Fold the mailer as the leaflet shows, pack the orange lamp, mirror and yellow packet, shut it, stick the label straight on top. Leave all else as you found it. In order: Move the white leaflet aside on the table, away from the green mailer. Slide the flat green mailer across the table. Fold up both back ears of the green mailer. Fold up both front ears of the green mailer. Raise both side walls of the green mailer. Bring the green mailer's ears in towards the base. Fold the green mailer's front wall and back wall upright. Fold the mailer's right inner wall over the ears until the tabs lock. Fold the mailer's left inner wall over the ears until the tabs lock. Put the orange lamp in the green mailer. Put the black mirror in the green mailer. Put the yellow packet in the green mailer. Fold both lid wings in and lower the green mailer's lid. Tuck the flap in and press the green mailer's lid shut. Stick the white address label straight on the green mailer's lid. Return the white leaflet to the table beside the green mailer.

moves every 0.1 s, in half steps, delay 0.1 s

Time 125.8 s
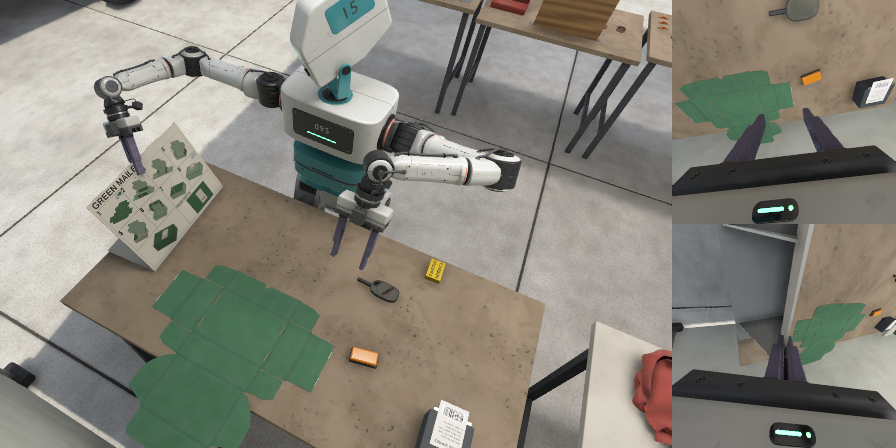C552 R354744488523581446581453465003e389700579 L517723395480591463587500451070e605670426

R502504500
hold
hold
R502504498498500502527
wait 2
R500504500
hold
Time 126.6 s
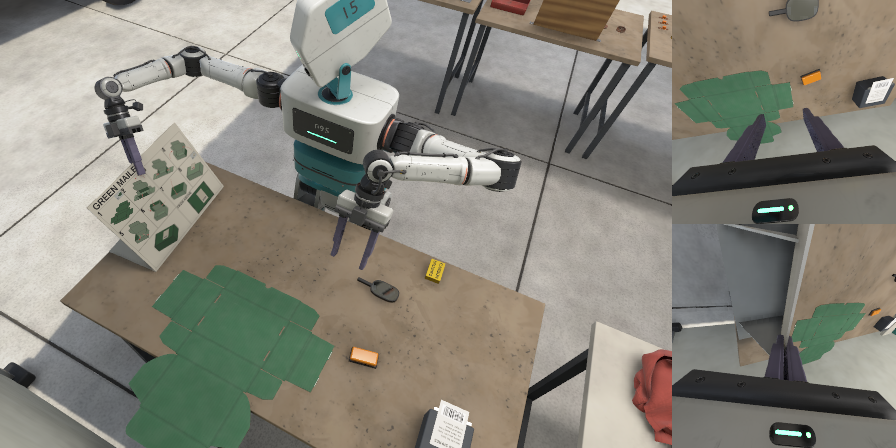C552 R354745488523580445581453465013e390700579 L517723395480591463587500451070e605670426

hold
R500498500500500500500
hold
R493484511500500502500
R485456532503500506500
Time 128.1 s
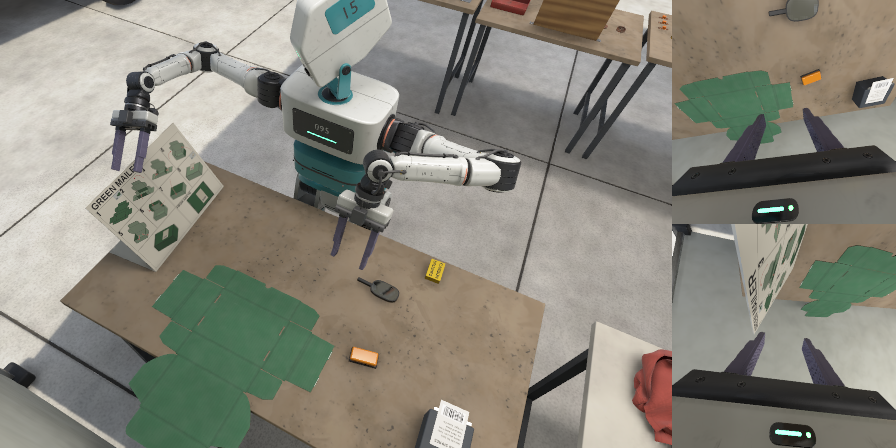C552 R356723468487554417594480472070e397702590 L517723395480591463587500451070e605671426

R537558388497506506500 L446572439496498504500e457506470
R537558390497506506500 L441578436497498506500
R539558389497506506500 L443576435497500506500
R539558391499506506500 L443578435495500507500
R539558389499506506500 L443578435
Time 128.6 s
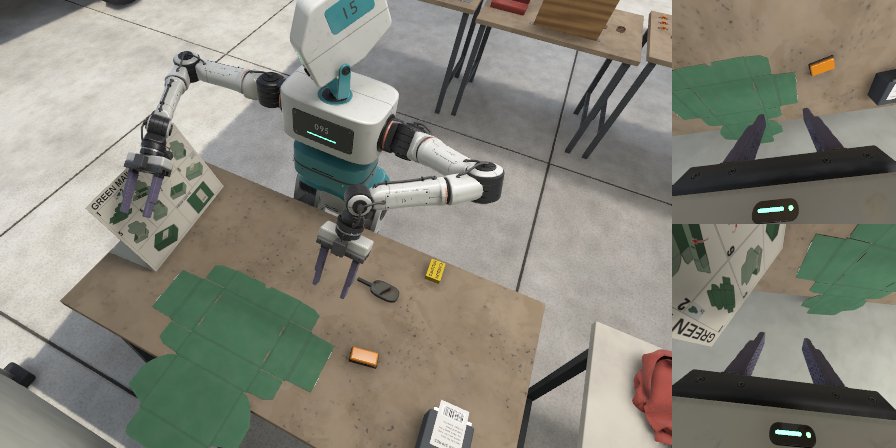C552 R367739435478550416593486467070e383701564 L502743379477589461588502452070e590675416

R537560392499506506500e480522379 L441576436495498507500e437526470
R537560392497506506500e491530376 L441576436495498507500e437530474
R537558392497506506500 L443576435495500507500e435538476
R538566396504506504500 L443578433495500507500e432544479
R536576402512506499500 L443576433
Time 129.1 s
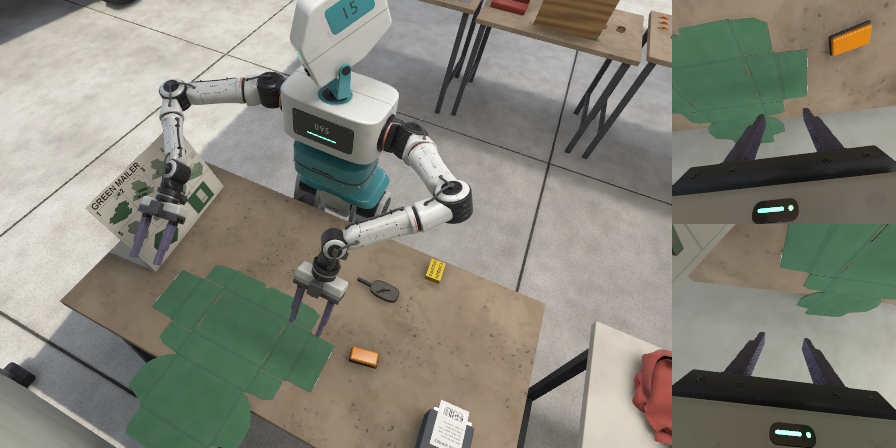C552 R375753408471547416592490462070e381708537 L488762363474587458588504453070e575682410

R533594414525506493500 L441576436494498505500
R531610427539504486500 L441576436495498507500
R528604441542504482500 L448570441495500507500
R526586455536502482500 L457556450
R522574464533502485500 L464546457496498504500
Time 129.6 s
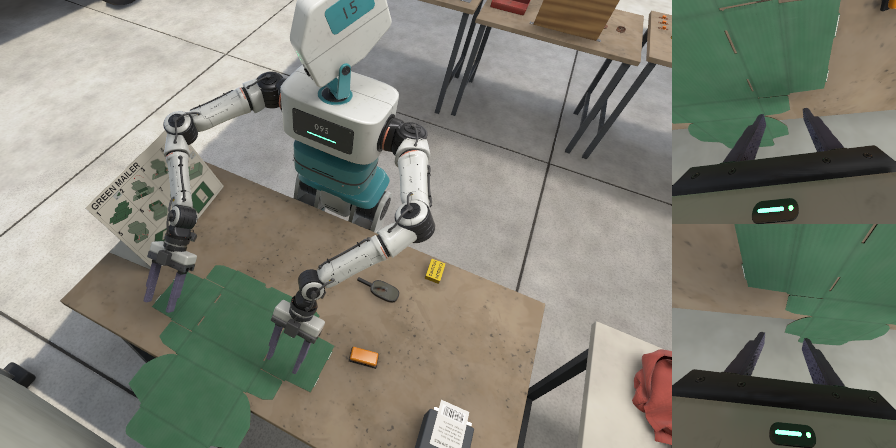C552 R383777386472569433589493456070e392712504 L473783346471584455588506454070e555698407

R517562472527502489500 L470538465496498504500
R512534483516500494500 L482522480
hold
hold
hold
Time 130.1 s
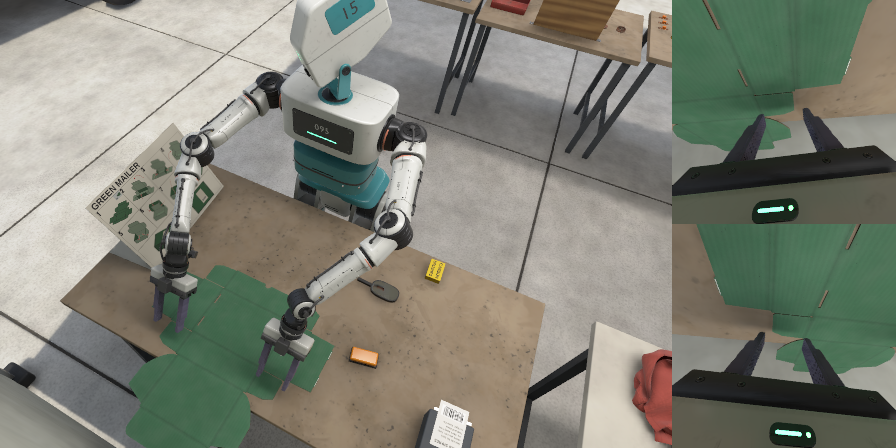C552 R387790380479582448589494454070e405716488 L466791339469583454589507454070e545707409

R504530504500500498500 L502526500498500500500e494506503
R509556507 L502548504
R507556505500500498500 L498550504
R502536500 L500534500
R500516500 L502518500
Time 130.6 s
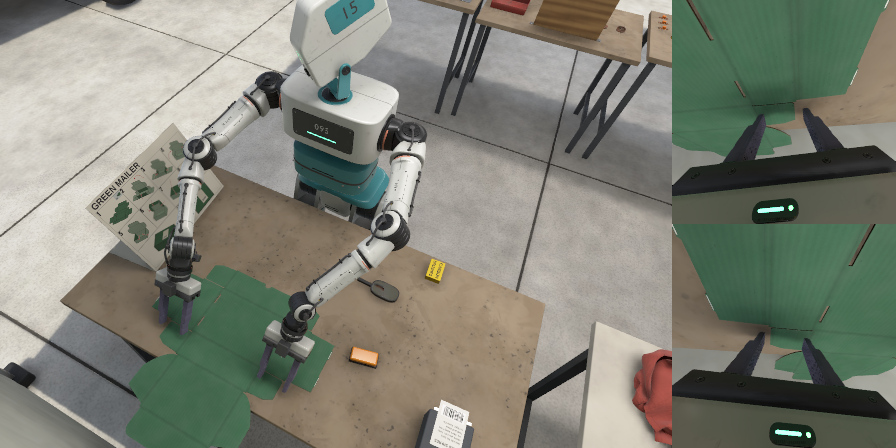C552 R388799381480583447588492454070e408721488 L466799340469583453588507454070e543712411

hold
hold
R511506511e486490505 L502506516
R525504524502500498500 L505502534
R532504533509500493500 L510502543510500497500
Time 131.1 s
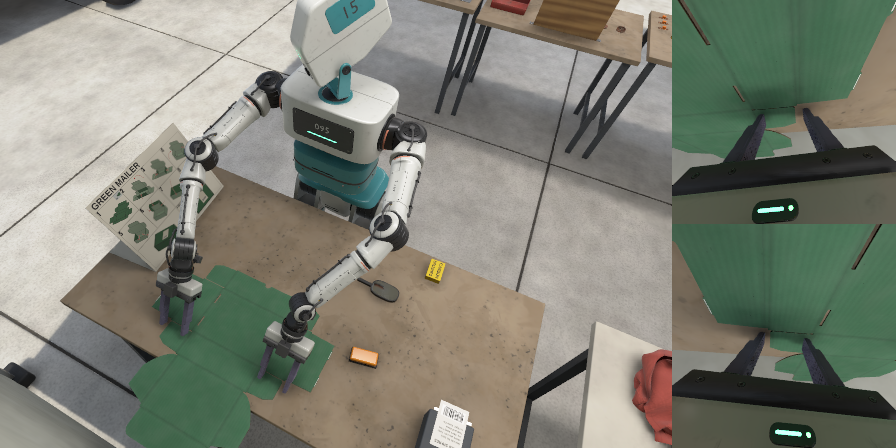C552 R389799382479582447589493454070e405719489 L466800341469582452588506454070e545710410

R534504539517500490500 L518502542517502492500
R537504545523500488500 L527504544523502490500
R542506554527500485500 L535504551527502487500
R544506560528500483500 L538504556529504485500e516488496
R543506562528500483500 L538506556529504485500e508486497
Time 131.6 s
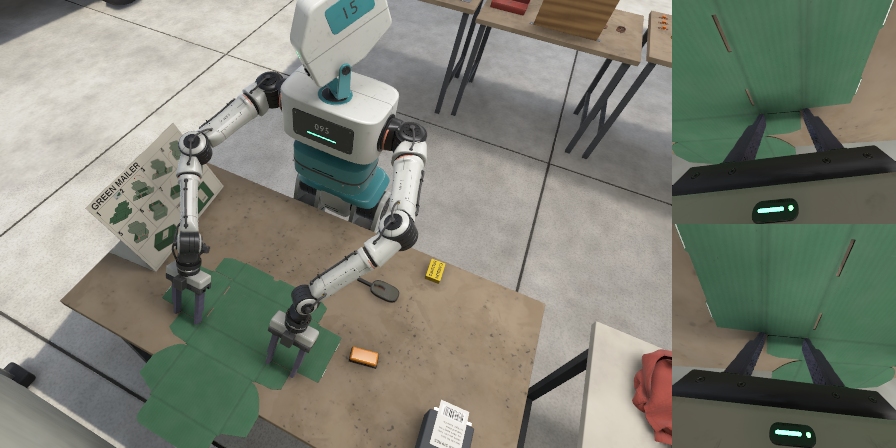C552 R399800394487592463588493453070e403716491 L473800354476592468588507453070e550707408

R542506560528498483500 L538506556529504485500e506494497
R544506560530500483500 L540506556531504485500
R546506562530500483500 L540506556531502485500
R542506558528500483500e506498495 L538506554527502485500
R531506543521500488500e505496493 L526506542519502488500
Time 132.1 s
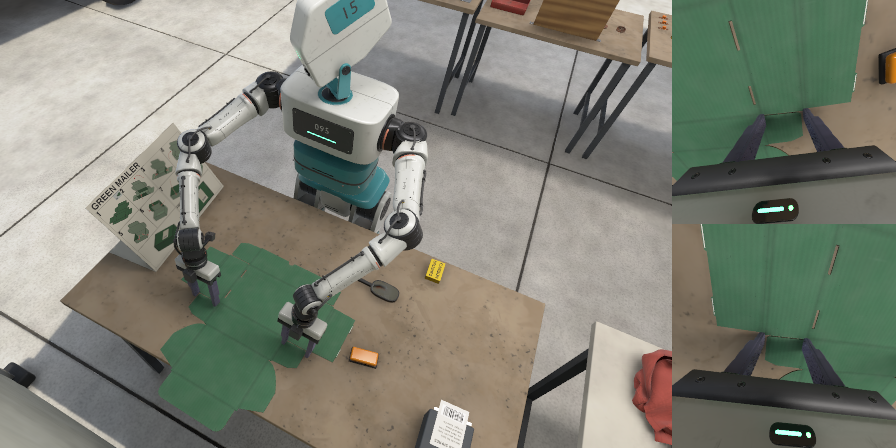C552 R409801408500599486588493452070e403715491 L483801368488599492587507452070e551706408

R519504526513500493500 L517504524513502493500
L509504511
R498502500 L502502500
R491502487 L494502484502498500500
R485502473500502498500 L487502473
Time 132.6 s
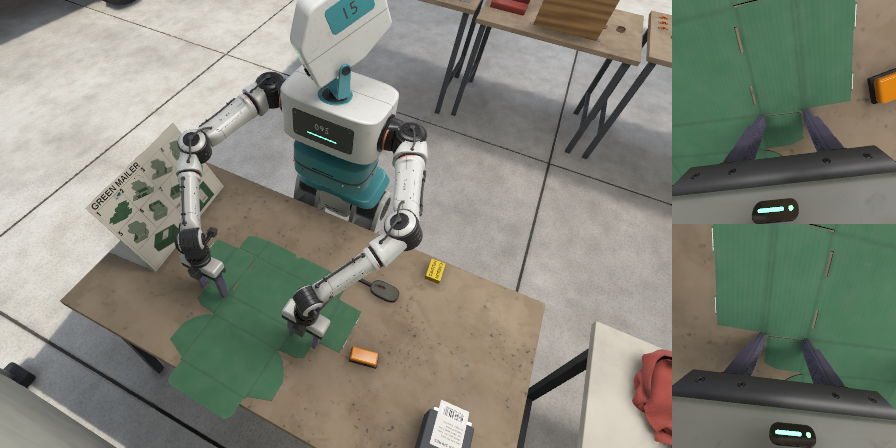C552 R414801415506600496587493452070e404715489 L487801374494600503587507451069e551707408

R493502473 L482502478
R504502481 L481502496
R507502489 L486502501
hold
R505502493
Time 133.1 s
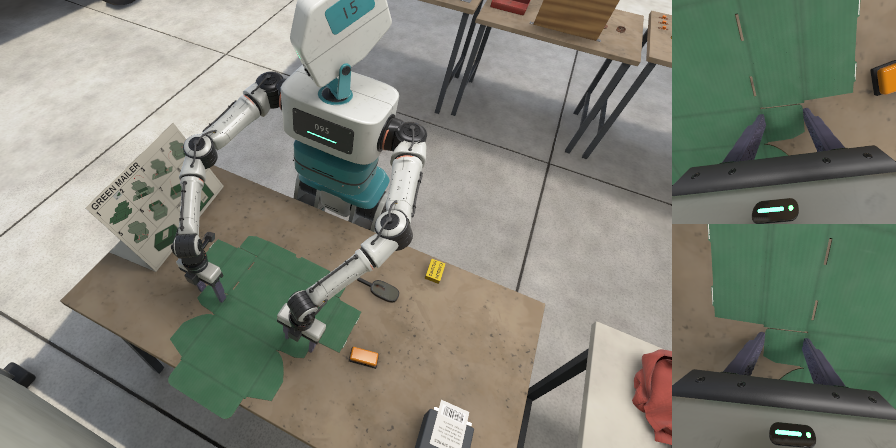C552 R413801411506600497587494451071e408716485 L484801371495600503587506452070e546709409

hold
L492500499
R505496491 L492496497
R505490491 L492490497
R505480491 L492480501
R507472493 L490472503
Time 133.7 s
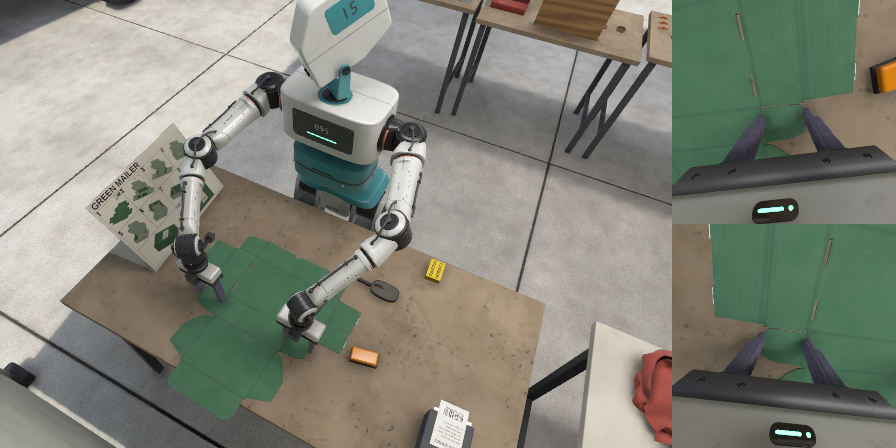C552 R413801410506600497587494451071e408715485 L484801370495600503587506452071e545709409

R513464491 L484464506
R519458488 L479458510e496470498
R526452483 L471454515
R536454478498500496496 L464454520500502504496
R544458473495500492500 L456458525503502508500
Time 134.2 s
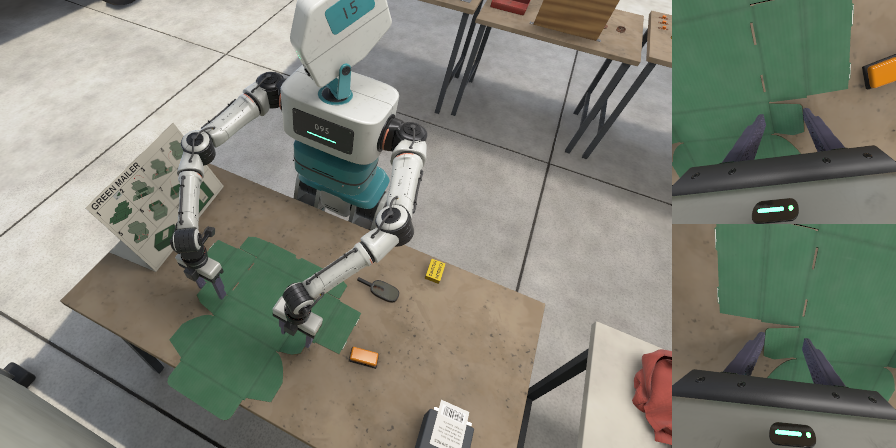C552 R415791409506600497587494451071e408711485 L482791371495600503587506452071e545703409

R549464471493498487500 L450466527507500513500
R551474471488498479500 L447476528512500521500
R551488471483500474484e487508509 L447488528517500528484
R547502471483500470500e486516516 L450502527517500530500
R544516473483500470500 L454516525517500530500
